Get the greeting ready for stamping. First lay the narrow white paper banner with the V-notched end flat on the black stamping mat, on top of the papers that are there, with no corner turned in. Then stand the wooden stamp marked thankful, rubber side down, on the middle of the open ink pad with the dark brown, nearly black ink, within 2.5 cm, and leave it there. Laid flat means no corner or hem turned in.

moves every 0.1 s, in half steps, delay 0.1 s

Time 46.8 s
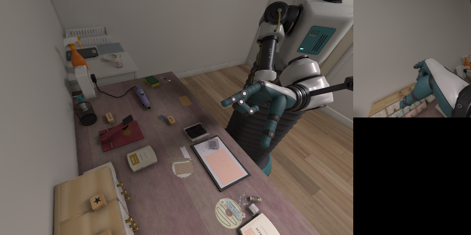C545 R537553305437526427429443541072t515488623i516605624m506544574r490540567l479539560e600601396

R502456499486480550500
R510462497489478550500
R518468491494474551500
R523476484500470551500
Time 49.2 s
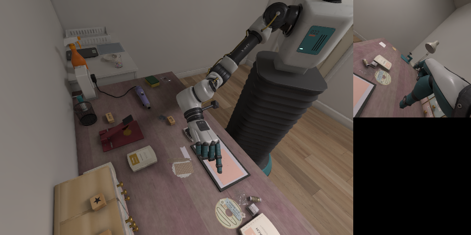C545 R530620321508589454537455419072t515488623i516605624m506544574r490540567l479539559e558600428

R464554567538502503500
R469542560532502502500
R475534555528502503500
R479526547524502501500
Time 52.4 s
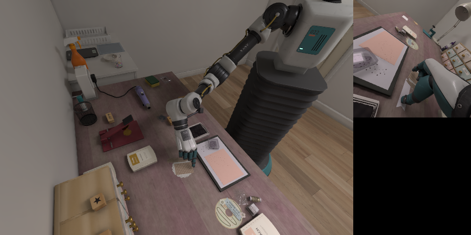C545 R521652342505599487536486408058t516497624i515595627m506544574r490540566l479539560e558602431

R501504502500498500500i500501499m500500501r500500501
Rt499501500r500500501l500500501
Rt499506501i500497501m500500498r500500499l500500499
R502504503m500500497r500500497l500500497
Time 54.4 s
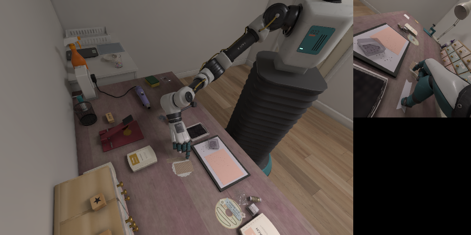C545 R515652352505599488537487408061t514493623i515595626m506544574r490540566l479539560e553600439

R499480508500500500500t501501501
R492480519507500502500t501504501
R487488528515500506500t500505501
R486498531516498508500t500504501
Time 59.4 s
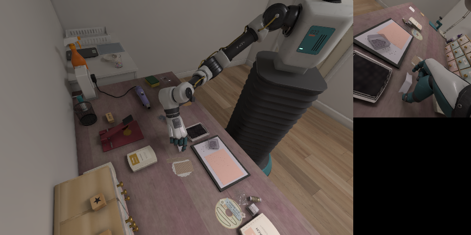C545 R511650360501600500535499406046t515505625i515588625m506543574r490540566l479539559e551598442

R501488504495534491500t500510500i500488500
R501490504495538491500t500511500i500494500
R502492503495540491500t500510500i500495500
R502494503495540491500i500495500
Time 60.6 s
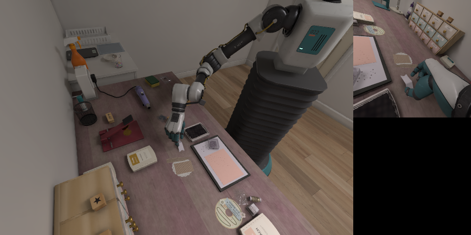C545 R511649361517597482455492411021t515521624i515572625m506543574r490540566l479539560e554602460

R501498502495540491500
R501498502496540488500
R502498503496538488500
R502500503495538491500
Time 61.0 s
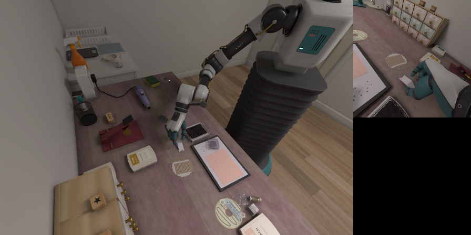C545 R511649361518595474432494427021t515522624i515572625m506543574r490540566l479539560e558605462

R504500502495540491500
R503502500496540488500
R501506502497536490500
R501510502497534492500
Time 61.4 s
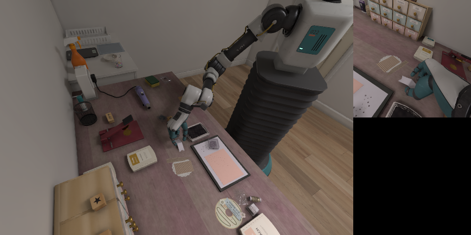C545 R511650361517593467414497449021t515522624i515572625m506543574r490540566l479539560e563609461

R503510500497528492500
R503506500498518494500
R501500502499508498500
hold
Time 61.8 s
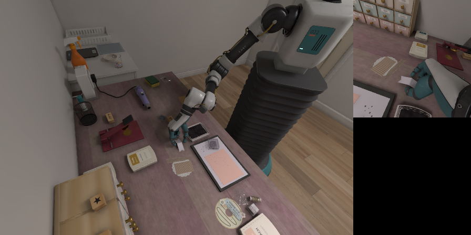C545 R511652361516591463408500462021t515522624i515572625m506543574r490540566l479539560e566611459

hold
R503496500500500500500t500505500i500495500
hold
Ri500495500
Rt500504500i500495500
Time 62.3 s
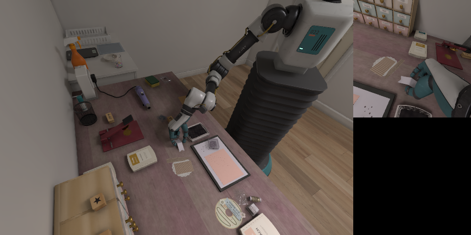C545 R511652361515591462408500462015t515526624i515568626m506543574r490540566l479539560e566611460

Rt500501500i500498500
Rt500501500i500498500m500500499r500500499l500500499
R502494499t500502499i500498499
R502484499r500500498
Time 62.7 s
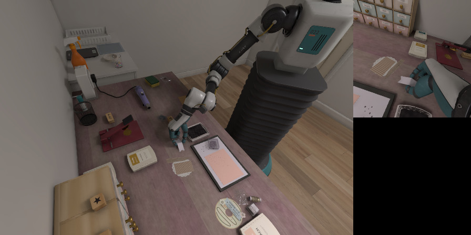C545 R511652361515591462408500462012t515527624i515566626m506543574r490540566l478539559e566611459

R503472500t500502500m500500499l501500499
R503464500i500498500
R501464502
R502474499
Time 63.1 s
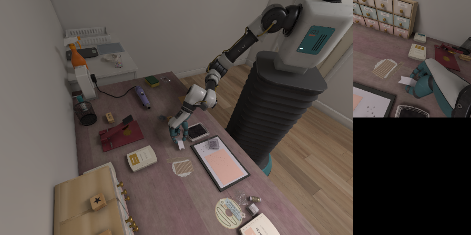C545 R511646361515591462408500462012t515527625i515566626m506543573r490540564l479539558e564610461

R503488500
Ri500497499
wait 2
Ri500498500
hold
R500498500
Rt500503499
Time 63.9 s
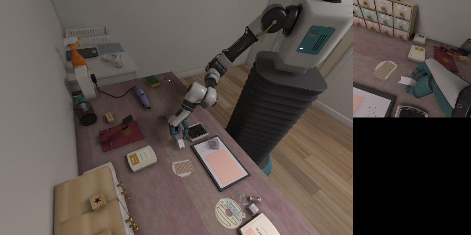C545 R511645361515591463408500462012t515527625i515565626m506543573r490540564l479539558e563609461

hold
hold
R521486488500494500500
R544474475500488500500
R567472462500482500500
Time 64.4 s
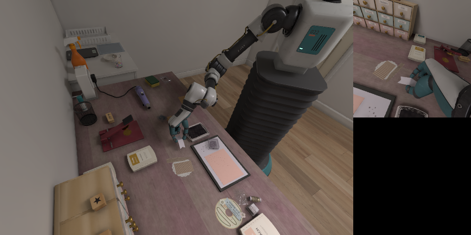C545 R514643359517591463409500459012t515527624i515565626m506543573r490540564l479539558e565610459

R584480454500478500500
R593490447500474500500
R596500447500474500500
R597506446500472500500
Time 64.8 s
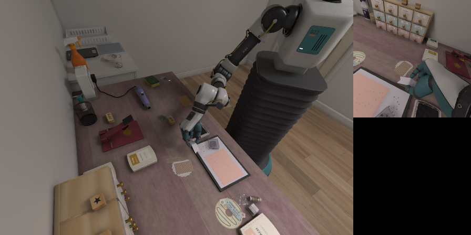C545 R533641348523591467417500444012t515527624i515565626m506543573r490540564l479539558e576617449

R596508447500472500500
R591506448500474500500
R587506452500476500500
R567506462500480500500
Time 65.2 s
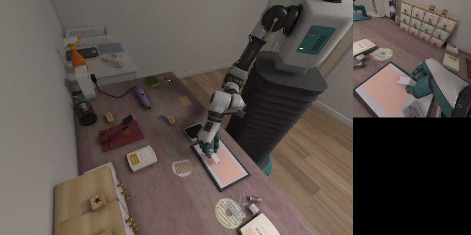C545 R550643339528592471428500431012t515527624i515565626m506543573r490540564l479539558e591621438

R544506475500486500500
R526512487
R515518493
R507522499
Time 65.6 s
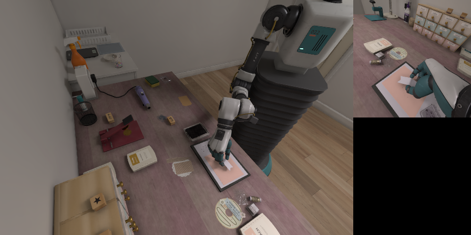C545 R558645334530592474434500425012t515527624i515565626m506543573r490540564l479539558e596621434

R504520502
R503510500t500501500i500499500
Rt500499500i500502500m500500501r500500501l500500501
Rt500497500i500503500m500500502r500500502
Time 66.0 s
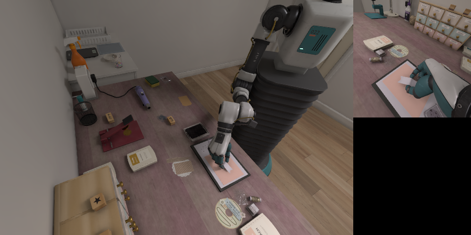C545 R559649333530592474434500425012t515527624i515566626m506543573r490540564l479539558e597621434

R501496502i500503499
hold
hold
Ri500501500
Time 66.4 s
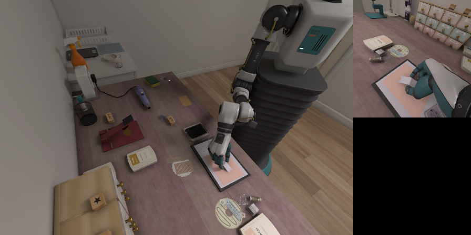C545 R558649333530592474434500425017t515524624i515569625m506543574r490540566l479539559e597621435

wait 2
R503484500
R503472500t500505500i499496500
R501476502
R501488502t500505500i500496500
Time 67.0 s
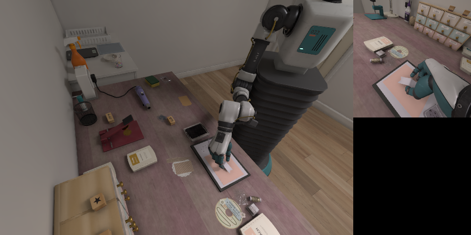C545 R559646333530592474434500425014t515526624i515568625m506543574r490540566l479539559e596621434

Rt500504500i500496500
Rt500504500i500496500
Rt500504500i500496500
Rt500504500i501495500
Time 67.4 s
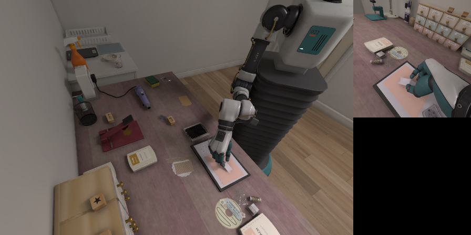C545 R558646333530592474434500425006t515532624i515563625m506543574r490540566l479539559e596621434

Rt500504500i501495500
Rt500504500i501495500
Rt500502499i500498499
Rt500504499i500496499m500500498r500501498l500500499
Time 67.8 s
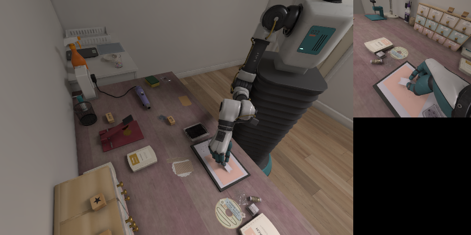C545 R558646333530592474434500425000t515536624i516557625m506543574r490540566l479539559e596621434

Rt500502500i500498500m500501500r500500499l500501500
Rt500503500i500497500m500500498r500500498l500500499
Rm500500497r500500497l500501498
R503498500t500499500i500501500m500500501r500500501l500500501
R503506500i500502501
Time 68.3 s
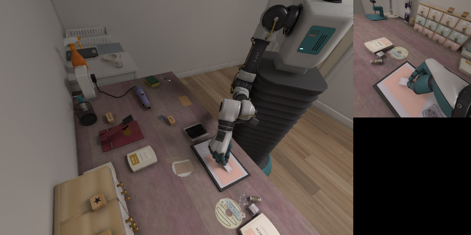C545 R558646333530592474434500425000t515540624i516554625m506543572r490540563l479540558e596621434

R501516502m500500502l500500501
R501520502m500500501l500500501
R501520502
R503520500
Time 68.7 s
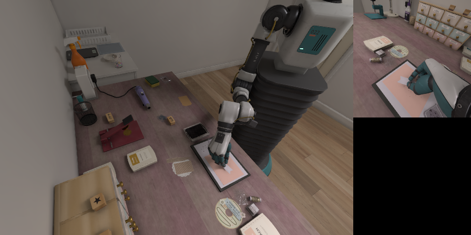C545 R558650333530592474434500425000t515538624i516556626m506543574r490540566l478539560e597621435

R503518500
hold
hold
R502498503t499500501i499500500
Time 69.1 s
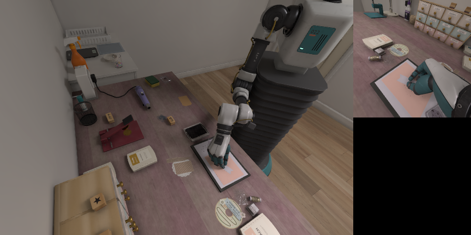C545 R558651333530591473434500425000t516538624i517556626m506543574r490540566l478539560e597621435

R502486503
R503472500
R503462500
R503468500
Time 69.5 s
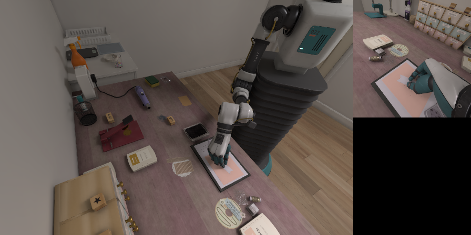C545 R558648333530592474434500425000t515538625i516556626m506543574r490540566l478539560e597621434

hold
hold
hold
hold
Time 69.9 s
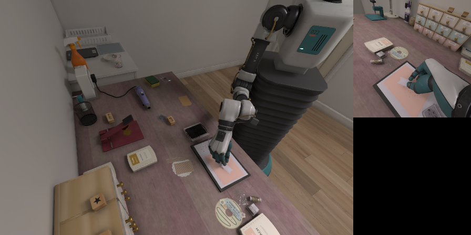C545 R559646333530592474434500425000t515538625i516556626m506543574r490540566l478539560e596621434

R485488507500502503500t500492500i499508500
R467478516501504504500t500480499i499520499
R444466526502506506500
R428456532503510508500
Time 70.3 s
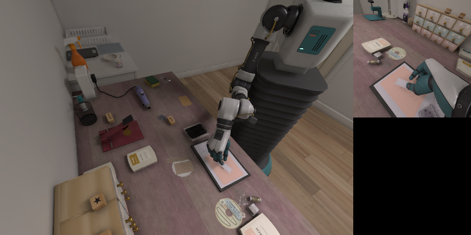C545 R554644335528592474433499426014t515527625i515567625m506543575r490540566l478539560e591620436

R416450536503512508500t500494500i500505500
R412448537505512509500
R410446538505512509500
R411446540505512509500
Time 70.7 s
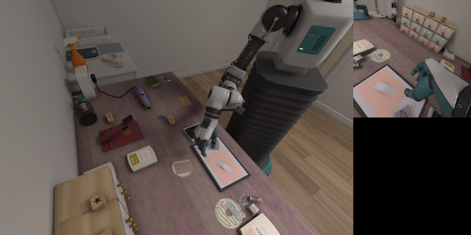C545 R536634343521594474427497432028t515517624i515576625m506543575r490540566l478539560e574615442

R413446538503512510500
R413448538503512510500
R410448538505512509500
R409446539505512509500
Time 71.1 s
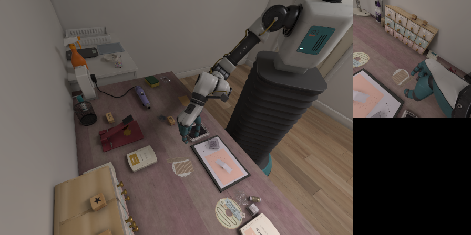C545 R514623352512596476421494439028t515517624i515576625m506543575r490540566l478539560e558606449

R410446538505512509500
R413448538503512510500
R412448537504512512500
R412448537506512511500
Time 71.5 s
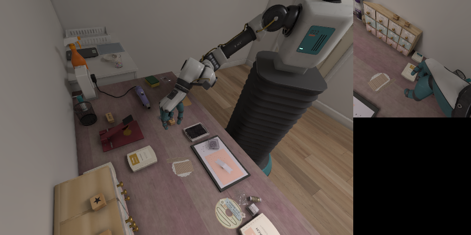C545 R497614359504597478417491445028t515517624i515576625m506543575r490540566l478539560e546594454

R410446538505512509500
R411446540503512510500
R411446540503512510500
R412448537503512510500
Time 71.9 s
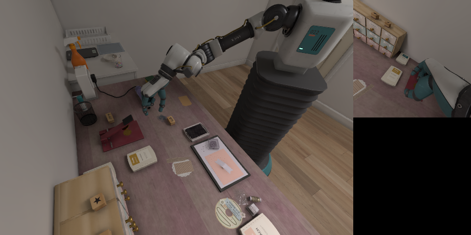C545 R478604367496598481414487452028t515517624i515576625m506543575r490540566l478539560e539583456

R412448537505512509500
R412448537506512511500
R410446538504512512500
R410448538504512512500
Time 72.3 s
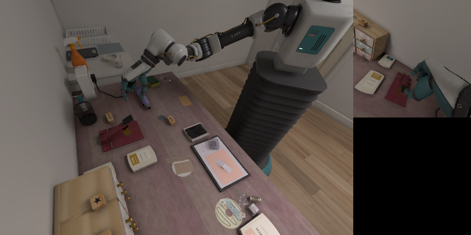C545 R456592376487598485410482459028t515517624i515576625m506543575r490540566l478539560e536578449

R413448538503512510500
R413448538503512510500
R415448537504512512500
R422452534506512511500
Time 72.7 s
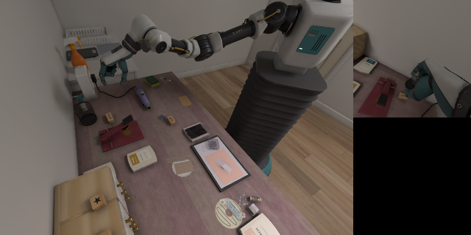C545 R437583384480597489409477466028t515517624i515576625m506543575r490540566l478539560e535570436

R439460526505510509500
R458470518503506508500
R480482511
hold
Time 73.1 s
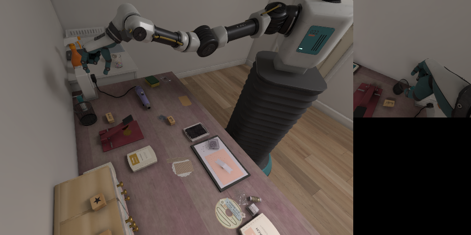C545 R427577388476597492408475470028t515517624i515576625m506543575r490540566l478539560e534557425

R504496502
hold
hold
R507498502
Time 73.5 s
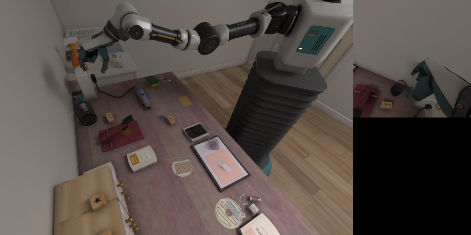C545 R426577388475597492408474470028t515517624i515576625m506543575r490540566l478539560e534557425

R507506502e499506496
R505520503500502500500e498520497
R504534502e496536498
R504540502500500500500e496548501
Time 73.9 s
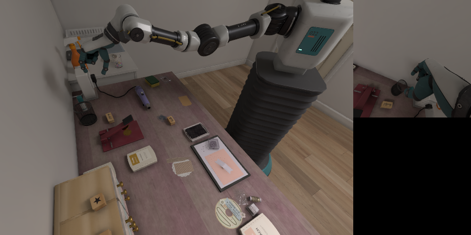C545 R426581388475597492408474471028t515517624i515576625m506543575r490540566l478539560e534562425

R506550501e495558504
R507548502e494558505
R505540503500500500500e495552504
R505536503e494548502
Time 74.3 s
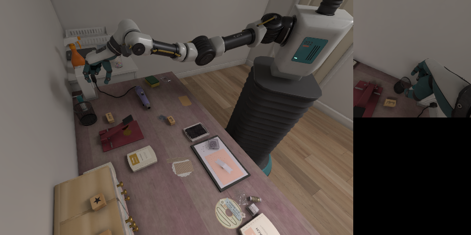C545 R426592387476597493408475470028t515517624i515576625m506543575r490540566l478539560e533574427

R505538503e494550502
R505540503e492552503
R505542503e492554503
R506542501500500500500e492554503
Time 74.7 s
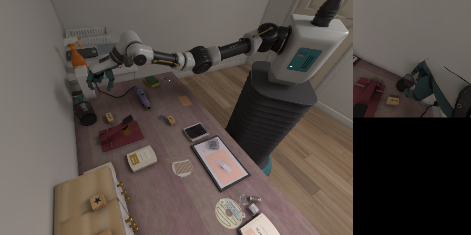C545 R426601388476597493408475470028t515517624i515576625m506543575r490540566l478539560e532586428

R504536502e492550503
R505538503e492550503
R505538503e492552506
R504542502e492554506
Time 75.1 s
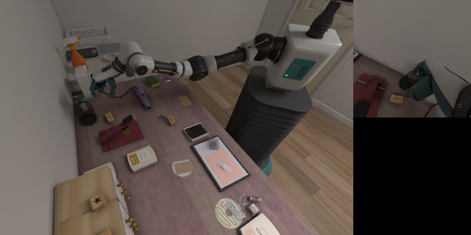C545 R427610387476597493408475470028t515517625i515576625m506543575r490540566l478539560e530597430

R504540502e492552506
R504540502e491552507
R505536503e490550510
R505538503e492550512
